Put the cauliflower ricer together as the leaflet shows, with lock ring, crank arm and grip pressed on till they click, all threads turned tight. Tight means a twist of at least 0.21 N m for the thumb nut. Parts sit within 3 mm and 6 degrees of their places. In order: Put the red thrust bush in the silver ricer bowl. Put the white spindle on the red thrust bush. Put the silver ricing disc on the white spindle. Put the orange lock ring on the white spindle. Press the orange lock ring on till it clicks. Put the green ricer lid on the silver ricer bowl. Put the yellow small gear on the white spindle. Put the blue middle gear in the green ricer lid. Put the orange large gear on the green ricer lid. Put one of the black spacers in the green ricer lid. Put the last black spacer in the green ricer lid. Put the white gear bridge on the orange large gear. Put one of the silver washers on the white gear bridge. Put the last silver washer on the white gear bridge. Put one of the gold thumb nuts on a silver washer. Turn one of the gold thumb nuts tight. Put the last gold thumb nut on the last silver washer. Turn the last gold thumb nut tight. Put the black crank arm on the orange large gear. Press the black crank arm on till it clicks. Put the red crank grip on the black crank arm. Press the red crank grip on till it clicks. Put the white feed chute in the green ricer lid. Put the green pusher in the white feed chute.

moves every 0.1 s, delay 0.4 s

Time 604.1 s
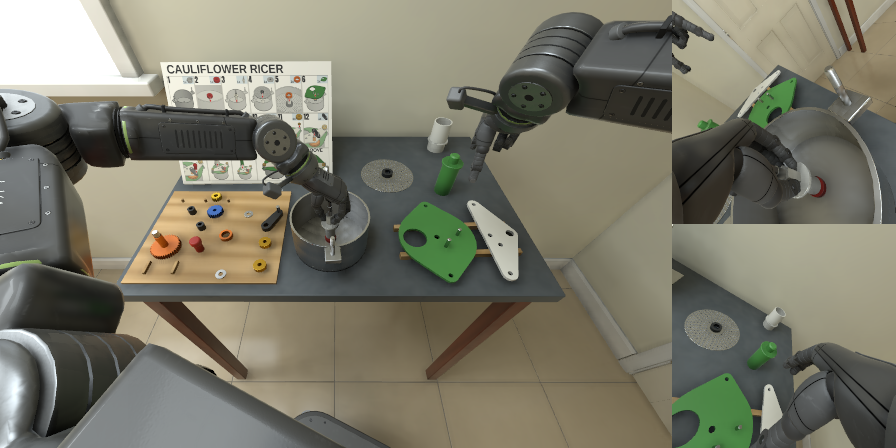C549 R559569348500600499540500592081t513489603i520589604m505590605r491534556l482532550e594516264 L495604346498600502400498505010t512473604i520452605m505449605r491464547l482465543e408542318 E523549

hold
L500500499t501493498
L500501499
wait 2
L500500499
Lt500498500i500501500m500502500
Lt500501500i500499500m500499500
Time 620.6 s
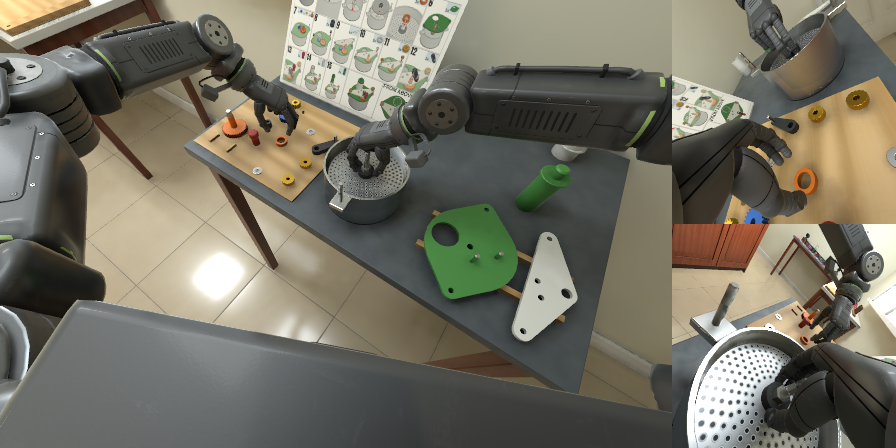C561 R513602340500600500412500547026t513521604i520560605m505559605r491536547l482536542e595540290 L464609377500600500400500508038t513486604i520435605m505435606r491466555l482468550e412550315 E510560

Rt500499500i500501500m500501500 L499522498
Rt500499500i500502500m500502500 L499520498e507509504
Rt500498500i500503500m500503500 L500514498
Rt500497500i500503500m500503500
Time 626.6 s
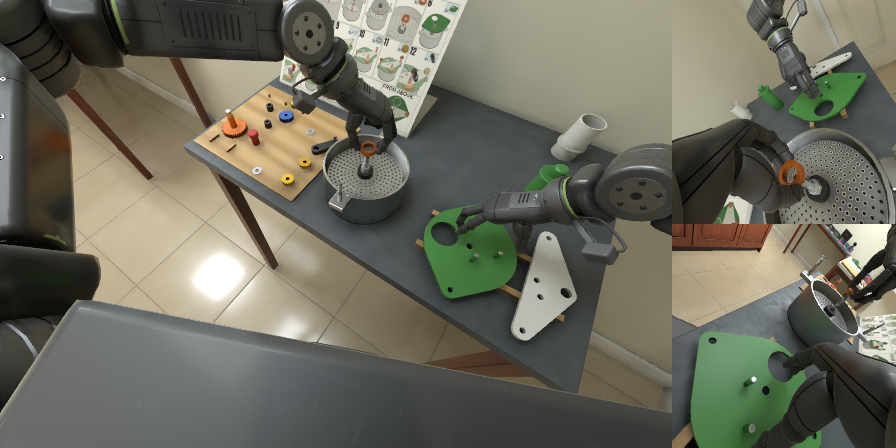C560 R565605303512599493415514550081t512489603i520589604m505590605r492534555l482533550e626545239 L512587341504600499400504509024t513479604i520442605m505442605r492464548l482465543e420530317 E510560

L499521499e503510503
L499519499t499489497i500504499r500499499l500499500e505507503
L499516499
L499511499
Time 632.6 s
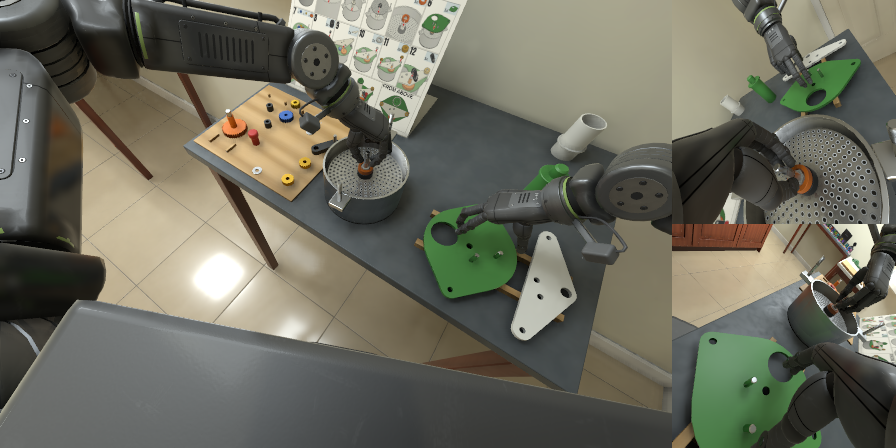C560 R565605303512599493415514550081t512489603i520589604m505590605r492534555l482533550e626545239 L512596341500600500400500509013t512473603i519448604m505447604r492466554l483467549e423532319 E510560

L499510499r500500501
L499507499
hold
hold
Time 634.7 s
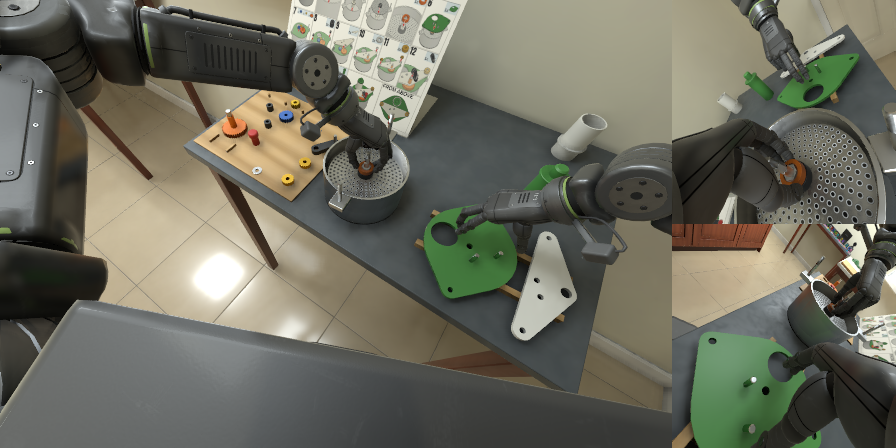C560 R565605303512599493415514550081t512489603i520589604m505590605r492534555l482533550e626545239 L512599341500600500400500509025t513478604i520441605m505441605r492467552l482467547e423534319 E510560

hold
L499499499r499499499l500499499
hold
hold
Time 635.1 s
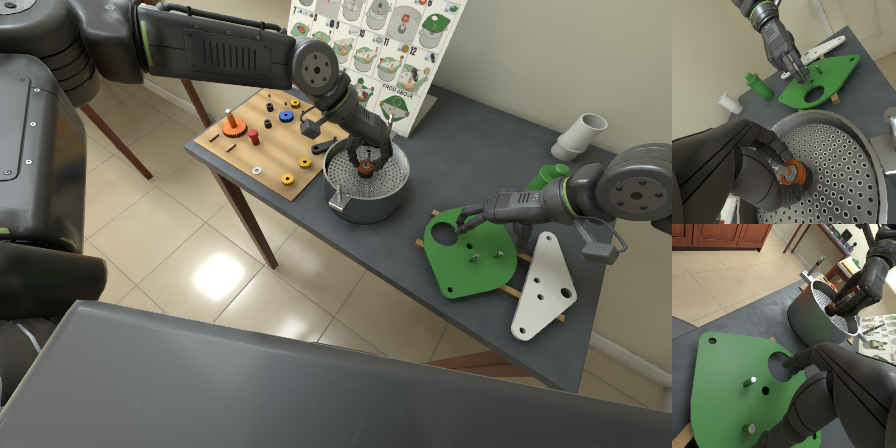C560 R565605303512599493415514550081t512489603i520589604m505590605r492534555l482533550e626545239 L512598341500600500400500509024t513478604i519441605m506442605r492466550l482466545e423533319 E510560

R499512499 L499502499
R499523499 L499504499t501494499i500503500m500503500r500499499
R499529499 Lt500498500i500501500m500501500r500499500
R499527498 L499501499t500501500i500499500m500499500r500501500
R499518498e499502507 Lt500501500r500501500
Lt500502500i500498500m500498500
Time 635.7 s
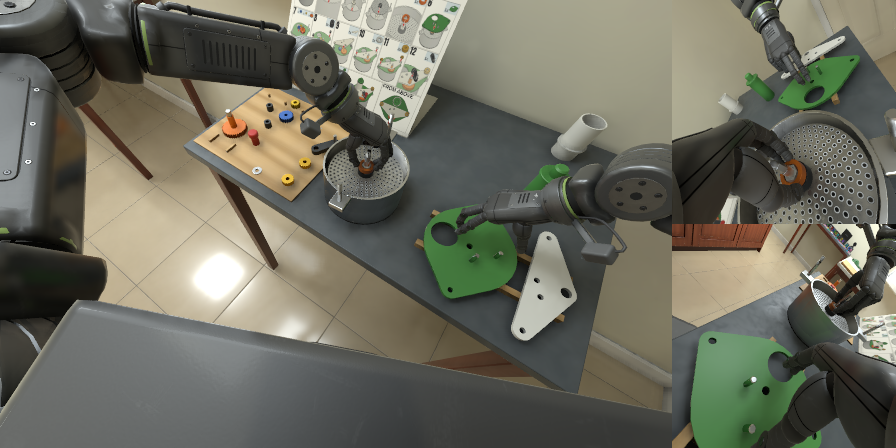C560 R565606303512599493415514550081t512489603i520589604m505590605r492534555l482533550e626546239 L512598341500600500400500509024t513478604i519441605m506442605r491465548l482465543e423533319 E510560

Lt500502500i500497500m500497500
Rt500507501i500497501m500497500 Lt500506500i500494500m500494500r500500501l500500501
Rt500510501i500495501m500494500 Lt500507500m500494500r500500503
Rt500508501 Ll501502503
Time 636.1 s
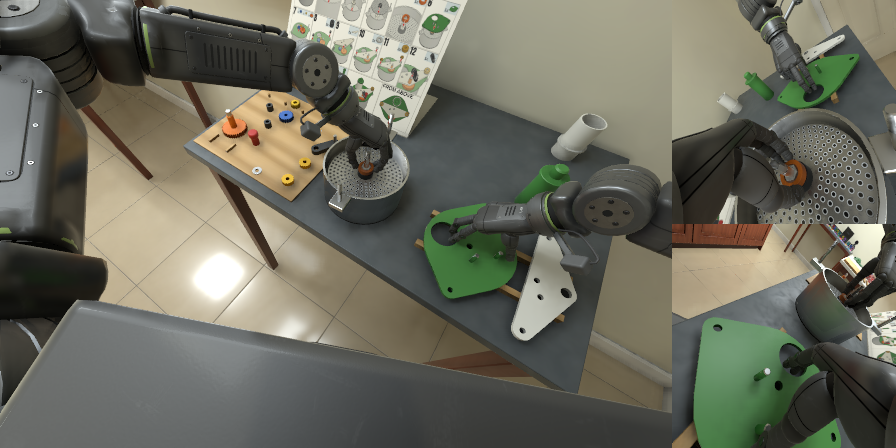C560 R565614303512599493415514550081t512489603i520589604m505590605r492534555l482533550e626548241 L512599341500600500400500509027t513480605i520440605m506441605r491465548l482465543e423534319 E510560

Rt500502500m500494500 Lr500501505l500501502
Rt500505501m500498501 Ll501502504
Rt500510501i500496501m500496500r500500499l500500499 Lr500500504
Rt500515502i500494502m500494501r500500498l500500498 Lr500500502l500501503
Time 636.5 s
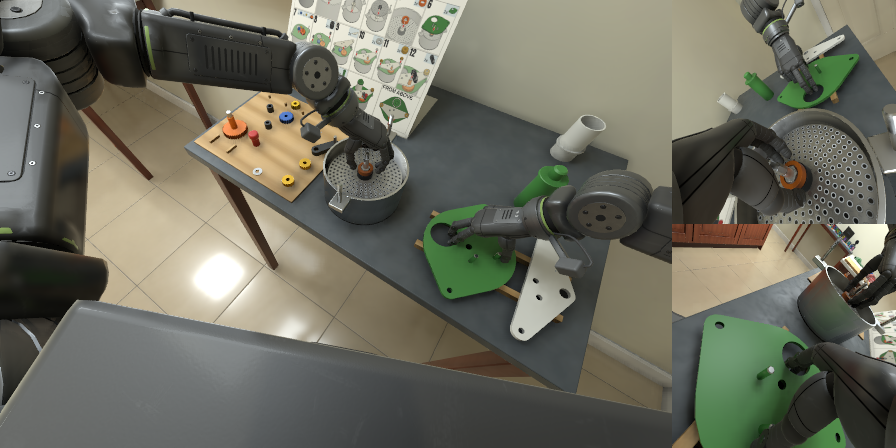C560 R565616303512599493415514550079t513495604i520586605m505587605r492534555l482533550e626548241 L512600341500600500400500509038t513485605i520434605m506435605r492466549l481465544e423534319 E510560

Rl501500498
Rt501514501i499492501m499492500r500500498l501500498 Ll500500501
Rr500500498l501500498
Rt501513501r500500498
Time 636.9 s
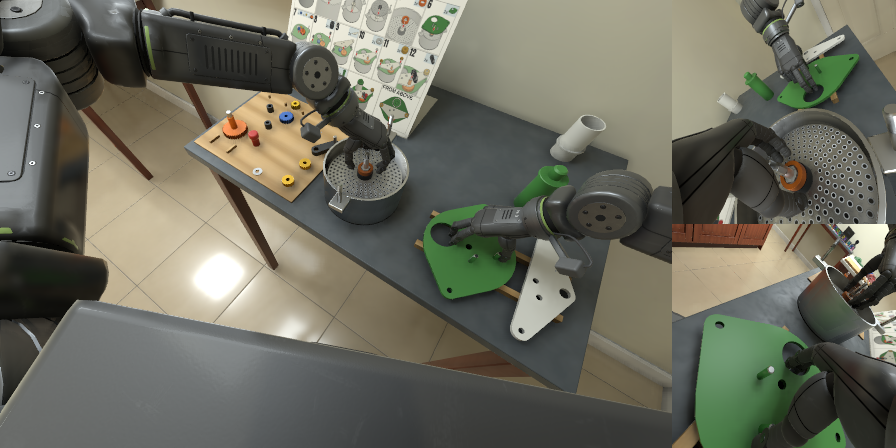C560 R565616303512599493415514550075t513497604i520585605m506585605r492534555l482533550e626548241 L512600341500600500400500509042t513488605i520434605m506433605r492467554l482467548e423534319 E510560

Ri500493502r500500498l500500498
L499497499
Rt500513501r500500498l500500498 L499488500501499500500
L499477503500498500500
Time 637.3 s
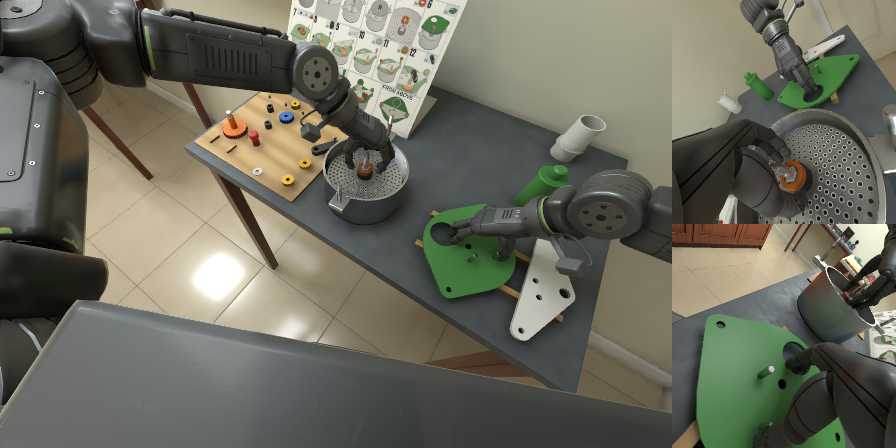C560 R565616303512599493415514550073t513499605i520584605m506585605r492534553l483533548e626548241 L512600341500600500400500509042t513488605i520433605m506433605r492466555l482467550e423534319 E510560

L499466515500493500500
Rr500501498l500501499 L498461530500488500500t500497500i500503500m500503500
L496464546500484500500t500496500i500502500m500502500
R499498500 L492472557500480500500t500492499i500504500m500504499r500500499l500500499e512492501
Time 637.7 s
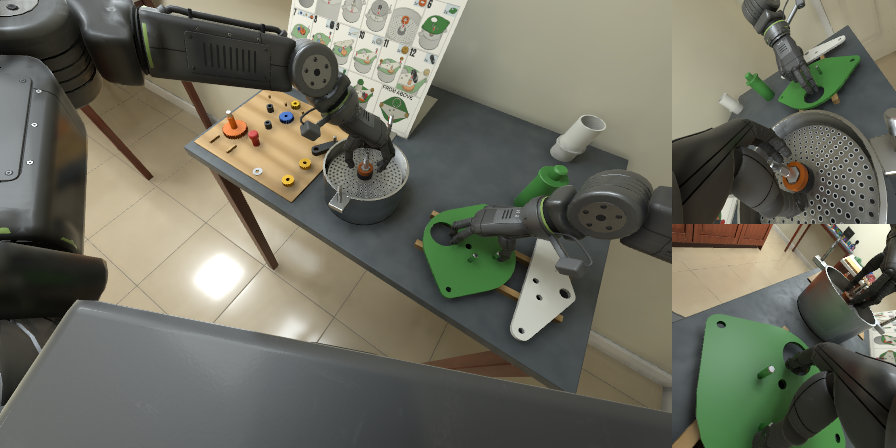C560 R565616303512599493415514550073t513499604i519585606m505584605r492534550l482533545e626548241 L512598341500600500400500509042t513488605i520433605m506433605r492466555l482467550e423534319 E510560

R498490500 L488480563500478500500t500499500i500501500m500501500r500500501l500500501e514495502
R496479501 L484487565501476500500t500496500i500503500m500503500r500499500l501500500e515498503
R489464506e498487509 L479492563501475500500t500501500i500501500m500500501r500500501l500500501e514501504
R480453513 L475497561501475500500t500501500e513504504
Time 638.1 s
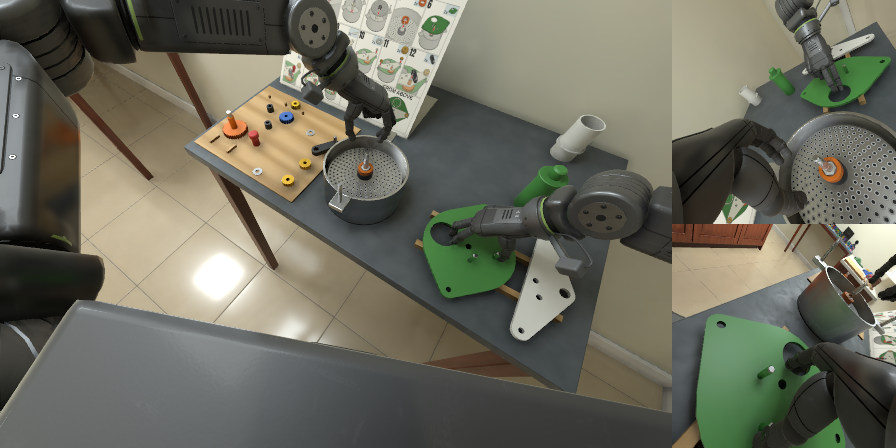C560 R565616303512599493415514550073t513499604i519585606m505584605r492535548l482534544e626548241 L512587351500600500400500496037t513485605i520435605m506436605r492466555l482467550e424530318 E510560

R470447520500499500500i501492501r500501499l500501499 L471501558501475500500e511506504
R462446526 L467506556501475500500e511508505
R457449529 L463509553501474500500
R454452531500499500500 L459511550501474500500
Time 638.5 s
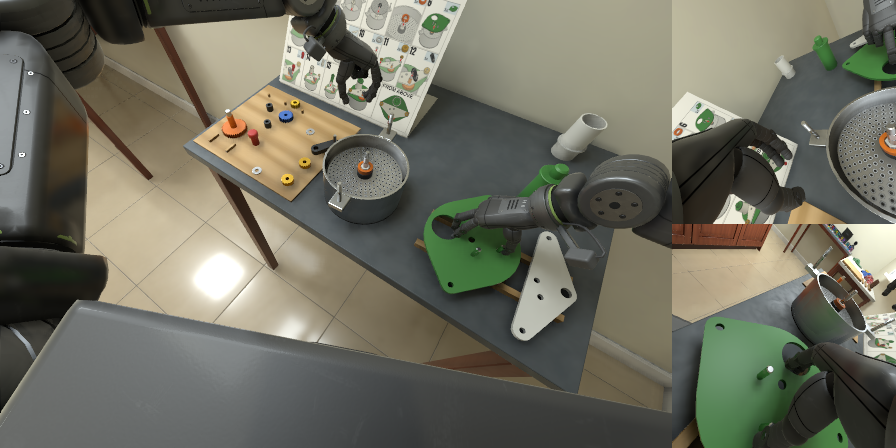C560 R563608304512599494415514550073t513499604i519585606m505584605r492535548l482534544e626546241 L507582371500600499404500471032t513482604i520438605m506437605r492466556l482467550e427528319 E510560

R451456533500499501500 L455515547501474500500
R449459534 L451519545501475500500
R448462535500499501500 L449524542501476501500
R447466536e457476548 L448530538501477501500
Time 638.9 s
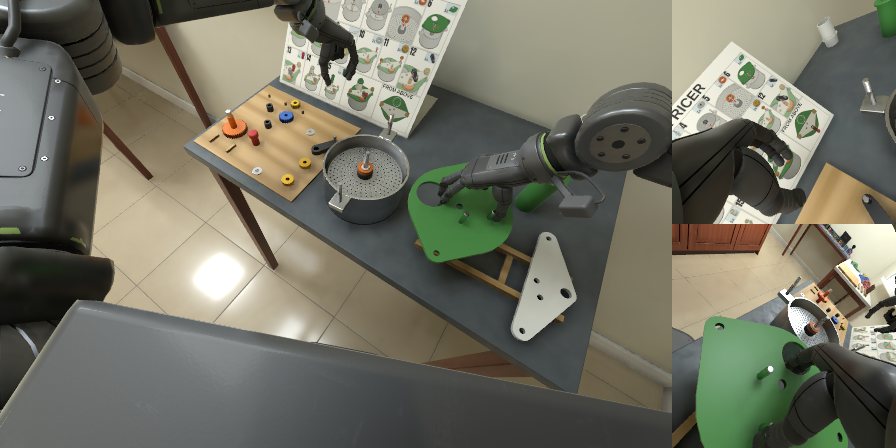C560 R552592313512599493414514550073t513499604i520584605m505584605r492536547l482535543e622538253 L497584389501600499416500446033t513484604i520438605m506437606r492466556l482467550e431530320 E510560

R445471537 L453539530501479501500e509528505
R445478537501499500500 L460546523501481501500e511531505
R452493533 L473546514501487501500e512529503
R462508526 L485540506
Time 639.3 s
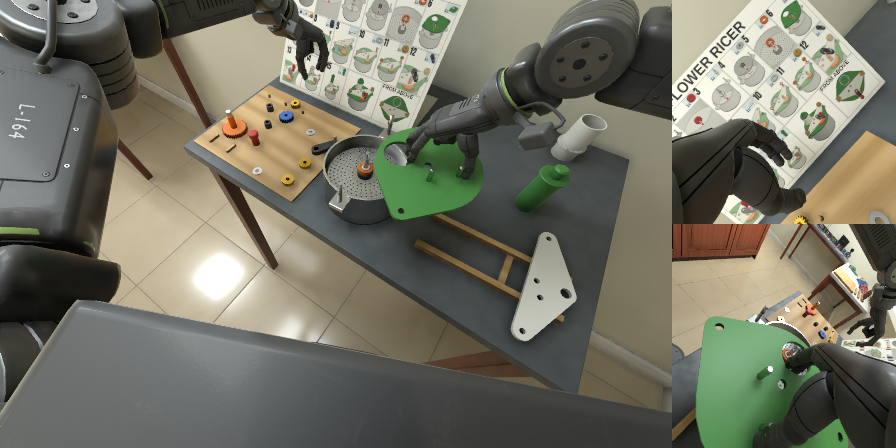C560 R537579324512599493414514549073t513499604i520584605m505584605r492536547l482535543e612530270 L483590404501600499434500425034t513484604i520438605m506437606r492466556l482467550e432535321 E510560

R476522516 L494527501
R489527508501500501500
R497522502 L500505497500499500500
hold
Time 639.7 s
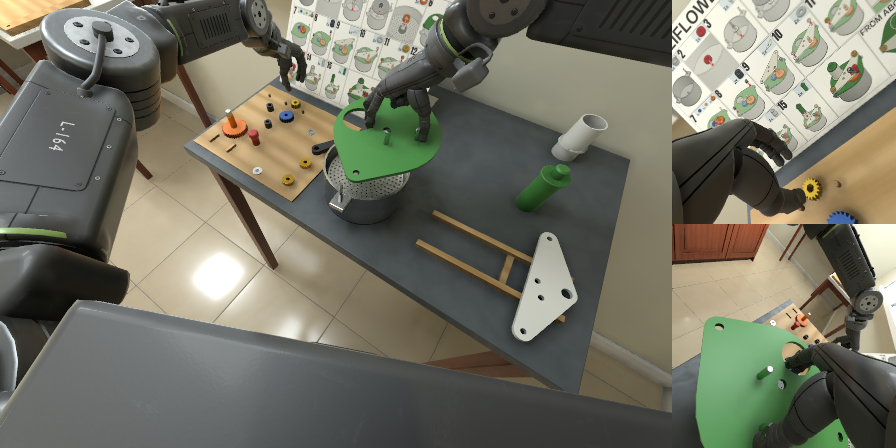C561 R522573335513599493413515548073t513499604i520584605m505584605r492536547l482535543e597524284 L472602411501600499448500415034t513484604i520438605m506437606r492466556l482467550e435544322 E510560

hold
hold
hold
hold
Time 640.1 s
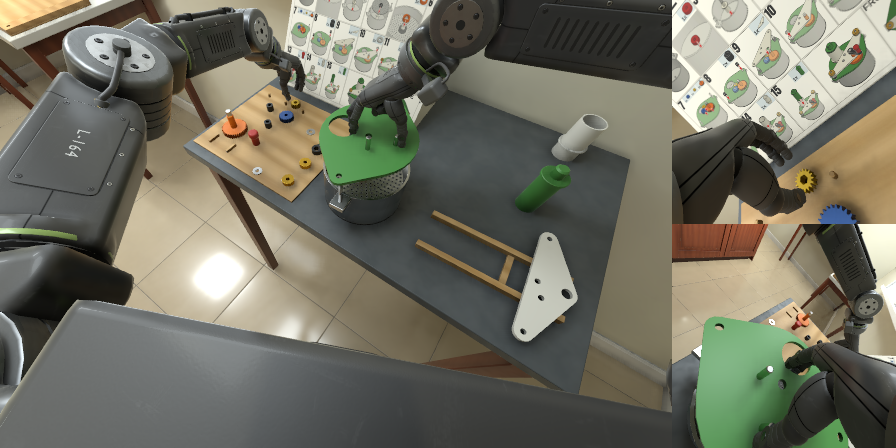C561 R516581339512599493413514548073t513499604i520584605m505584605r492536547l482535543e592527289 L470609412500600500450500413034t513484604i520438605m506437606r492466556l482467550e436548323 E510560

hold
Rt499513501i501493502
R501499498
L501498496
hold
R501499498
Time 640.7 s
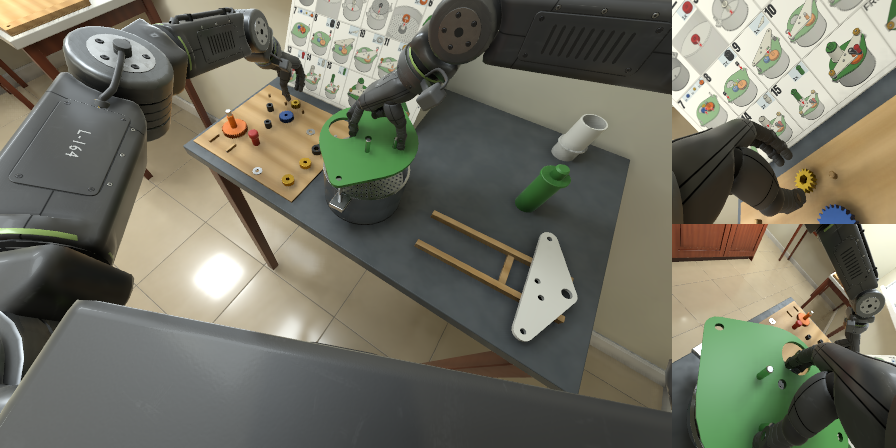C561 R516581339512599493413514548073t513499604i520584605m505584605r492536547l482535543e592528289 L470609412500600500450500413034t513484604i520438605m506437606r492466556l482467550e436548323 E510560

hold
hold
Rt502513501
hold
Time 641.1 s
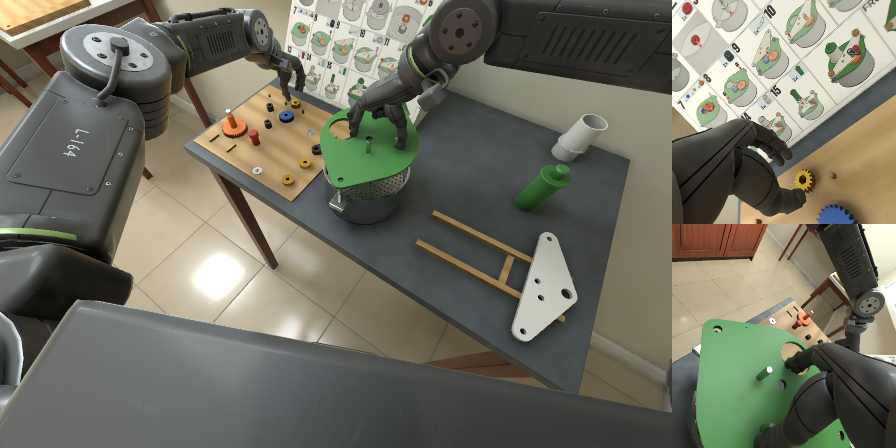C561 R516582339512599493413514548073t511499604i520584606m505585605r492536547l482535543e592528289 L471609411500600500450500413034t513484604i520438605m506437606r492466556l482467550e436547323 E510560

R500500499499500501500
R501502499497502502500
R501504499496503503500
R501506499
R501508498498502502500
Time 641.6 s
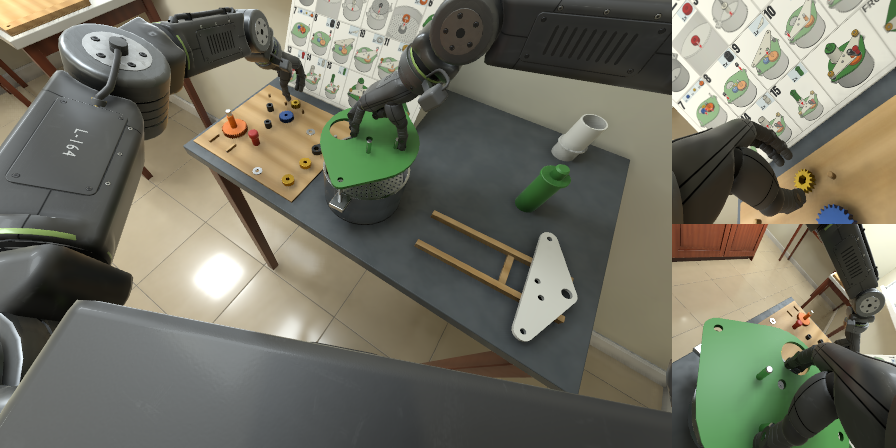C561 R516582339512599493413514548073t512499604i520584606m505585605r492536547l482535543e592528289 L471609411500600500450500413034t513484604i520438605m506437606r492466556l482467550e436547323 E510560

R501510498
R501513498499500500500
R501517499
R500520499
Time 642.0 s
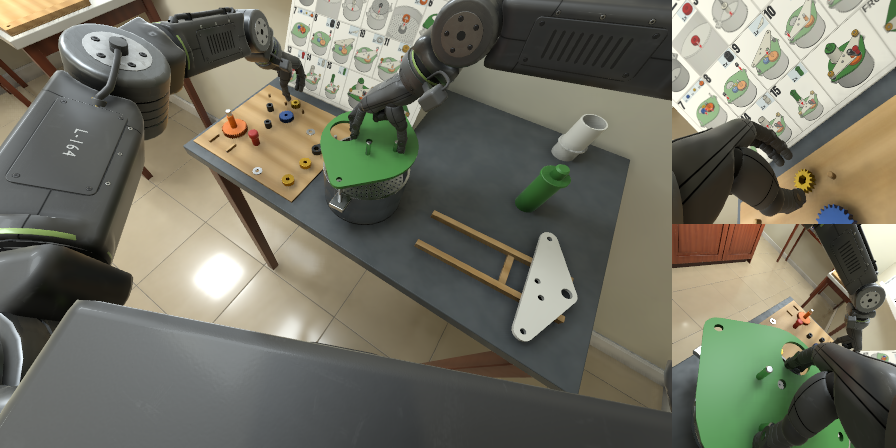C561 R516583339509599490414513549073t513499604i520585606m505585605r492536547l482535543e593529289 L471609411500600500450500413034t513484604i520438605m506437606r492466556l482467550e436547323 E510560

R500522499
R500521499e498508503
R500519498
R500515498
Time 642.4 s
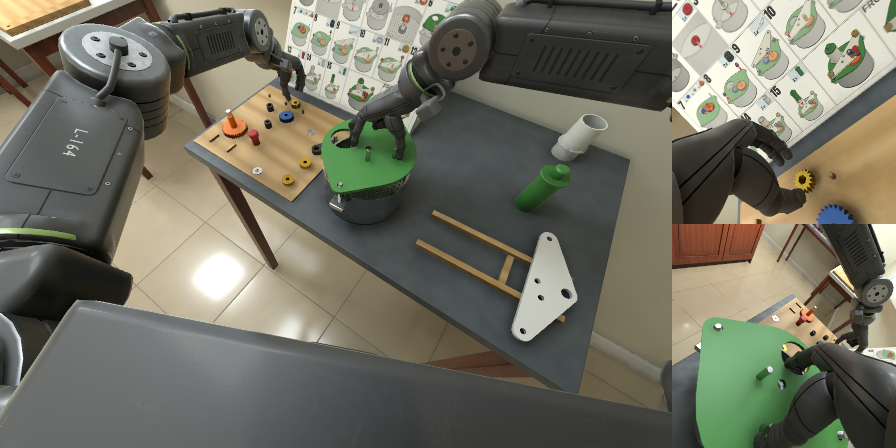C561 R517588339509599488414514549073t512499604i520584606m506585605r492536547l482535543e593531290 L471609411500600500450500413034t513484604i520438605m506437606r492466556l482467550e436547323 E510560

hold
R500504499
hold
hold
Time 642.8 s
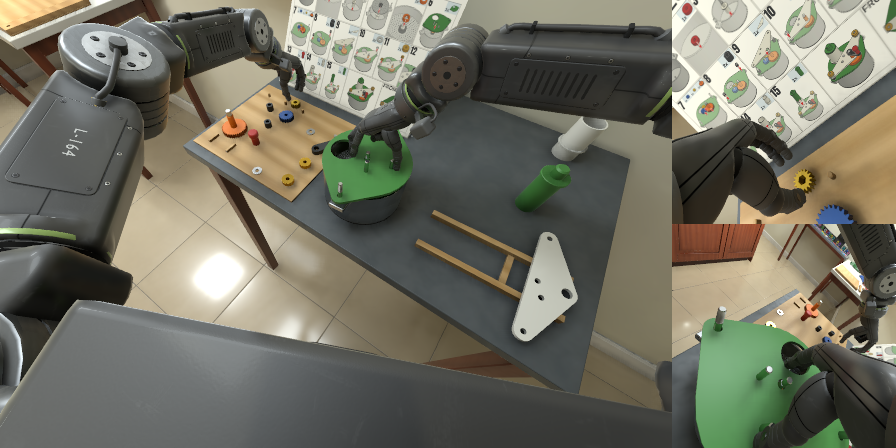C561 R517595339509599488414514549073t512499604i521584606m506585605r492536547l482535543e593534290 L471608411500600500450500413034t513484604i520438605m506437606r492466556l482467550e436547323 E510560

Rt502513501i500492501m498492501
hold
Rt502508501i500496501m499495501 L500503498
R500500499t500502500i500500501m500500499 L500511497
Rt500499500i500501500m501501499 L500518497
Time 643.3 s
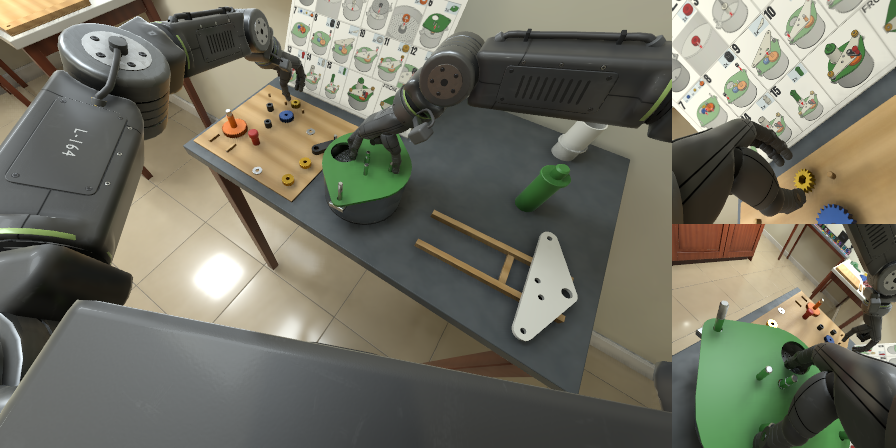C560 R517596339509599488414514549073t512499604i521584606m506584605r492536547l482535543e593535291 L471608411500600500450500413034t513484604i520438605m506437606r492466556l482467550e436547323 E510560

Rt500499500i500501500m500502500 L500521497
Rt500498500i500502499m500502500 L500519497
Rt500498500i500502499m500503500
Rt500492499i500502499m500503500r500500501l500499502
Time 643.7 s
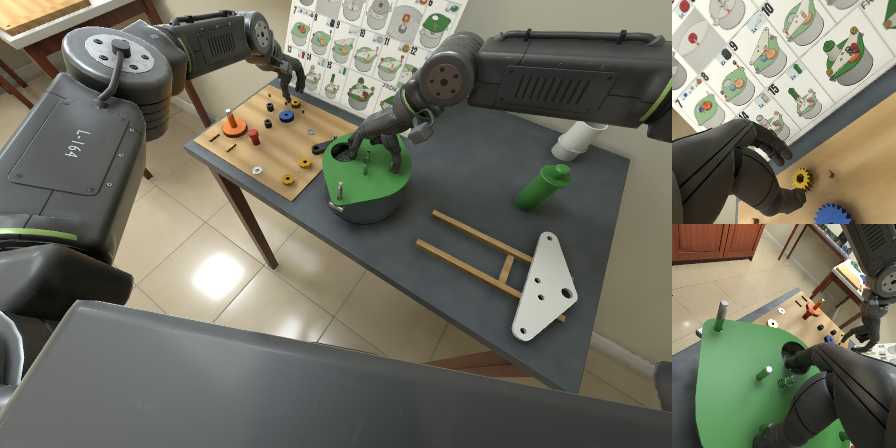C560 R517596339509599488414514549075t512498604i520585605m505585605r492536547l482535543e592535291 L471610411500600500450500413034t513484604i520438605m506437606r492466556l482467550e436548323 E510560

Rt500492498i500503499r500499503l500499503
Ri500504498r500497504l501498503 Lt500496500i500504500m500505500
Rt501499500r500499505l501499504 Lt500490500i500510500m500511500
Rt500501501l500500503 Lt500497500i500501500m500502499
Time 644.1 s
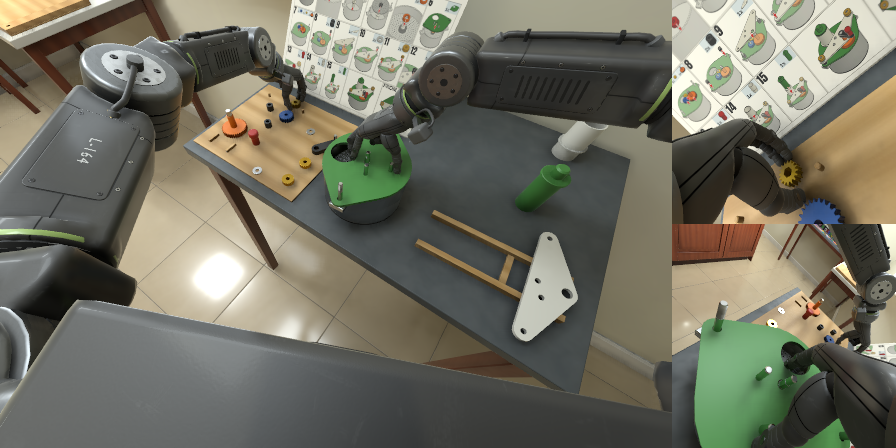C561 R517596339509599488414514549080t512494604i520586605m506588605r492536547l482535543e593535291 L471616411500600500450500413034t513484604i520438605m506437606r492466556l482467550e437552323 E510560

Ri500502499r500500503l500500503 Lt501492498i500504499m500504498r500500498l501500499
Lt500498500i500504500m500505500r500500499l501500500
Rr500500502 Lt500497500i500505500m500504500
Ri500504499l500500501 Lt500501500i500499500m500499500r500500501
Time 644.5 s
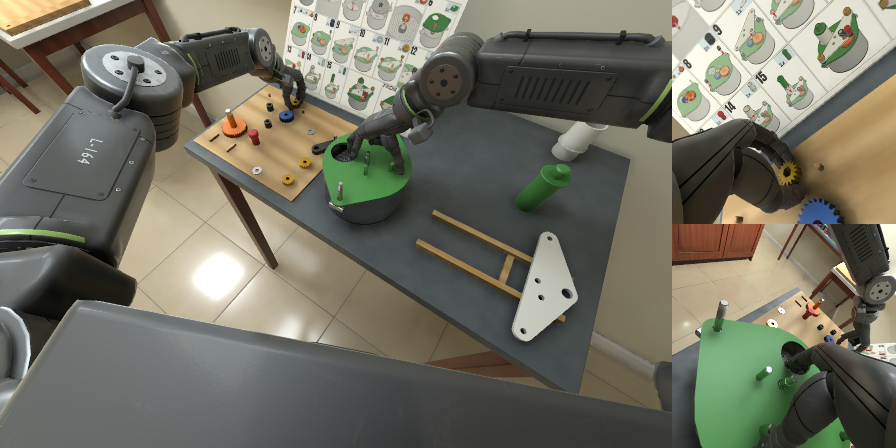C561 R517596339509599488414514549081t513488602i520587605m506589605r492534552l482533547e593535291 L471616411500600500450500413022t513478605i520444606m506444606r492466556l482467550e437552323 E510560

Lt501494498i500499499m499499499r500499500l500500499
Lt501489497i499502499m499502499r500500498l500500498
Ri500502499 Li499505498m500504498
R501494498i500501500 Li499507498m500506498r500500498l501500498
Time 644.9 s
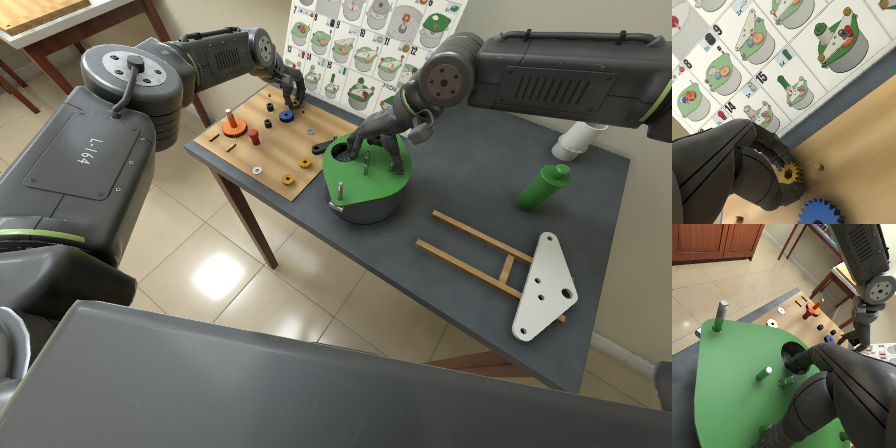C561 R517596339509599488414514549081t512489603i520586605m506589605r492534555l482533549e593535291 L471616411500600500450500413019t513477605i520446606m506446605r492467555l482467550e437552323 E510560

R501483498 Lr500500498l501500498
R506470495 Lt500491498r500500498
R516459487501501501500 Li499505499m500504499r500500498l500500498
R530455478e529482472 Lr500500498l500500498
